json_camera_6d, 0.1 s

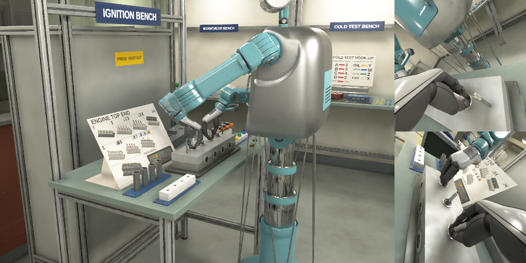R 63 24 1778, 1 97 25, -96 8 -27, 2, tips 13 37 123, 24 58 125, 6 50 124. L -18 62 1628, 0 97 25, -97 6 -24, 5, tips 16 -36 124, 24 -55 125, 6 -57 126. Base. Camera 572, 0 -97 -25
{"right": {"position": [0.063, 0.024, 1.778], "rotation": [0.287, 0.240, -0.927, -0.958, 0.085, -0.274], "gripper": 0.002, "thumb": [0.013, 0.037, 0.123], "index": [0.024, 0.058, 0.125], "middle": [0.006, 0.050, 0.124]}, "left": {"position": [-0.018, 0.062, 1.628], "rotation": [0.250, 0.246, -0.937, -0.968, 0.060, -0.242], "gripper": 0.005, "thumb": [0.016, -0.036, 0.124], "index": [0.024, -0.055, 0.125], "middle": [0.006, -0.057, 0.126]}, "base": [0.000, 0.000, 0.000]}

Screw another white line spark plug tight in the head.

{"right": {"position": [0.063, 0.024, 1.775], "rotation": [-0.197, 0.250, -0.948, -0.980, -0.044, 0.193], "gripper": 0.000, "thumb": [0.018, 0.046, 0.121], "index": [0.022, 0.052, 0.123], "middle": [0.006, 0.050, 0.124]}, "left": {"position": [-0.018, 0.062, 1.627], "rotation": [-0.235, 0.240, -0.942, -0.972, -0.060, 0.227], "gripper": 0.000, "thumb": [0.016, -0.047, 0.121], "index": [0.022, -0.050, 0.124], "middle": [0.006, -0.051, 0.123]}, "base": [0.000, 0.000, 0.000]}
